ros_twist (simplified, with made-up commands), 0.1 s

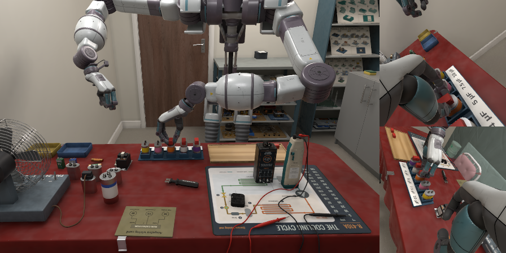R 375 -527 196, 1 -1 -100, 57 82 0, 10, tips 24 37 133, 26 80 136, 8 54 93. L 415 -224 88, 1 -1 -100, -9 100 -1, 12, tips 21 -42 153, 34 -74 154, 10 -73 154. Base. Camera 1438 65 600, -90 -18 -39, -19 98 -1

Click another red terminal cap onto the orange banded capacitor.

right_twist: {linear: {x: 0.000, y: 0.000, z: 0.000}, angular: {x: 0.00, y: 0.00, z: 0.00}}
right_gripper: {position: 0.010}
right_thumb: {thumb_x: 0.000, thumb_y: 0.000, thumb_z: 0.000}
right_index: {index_x: 0.000, index_y: 0.000, index_z: 0.000}
right_middle: {middle_x: 0.000, middle_y: 0.000, middle_z: 0.000}
left_twist: {linear: {x: 0.000, y: -0.001, z: -0.030}, angular: {x: 0.00, y: 0.00, z: 0.00}}
left_gripper: {position: 0.000}
left_thumb: {thumb_x: 0.000, thumb_y: 0.000, thumb_z: 0.000}
left_index: {index_x: 0.000, index_y: 0.000, index_z: 0.000}
left_middle: {middle_x: 0.000, middle_y: 0.000, middle_z: 0.000}
cmd_vel: {linear: {x: 0.000, y: 0.000}, angular: {z: 0.00}}
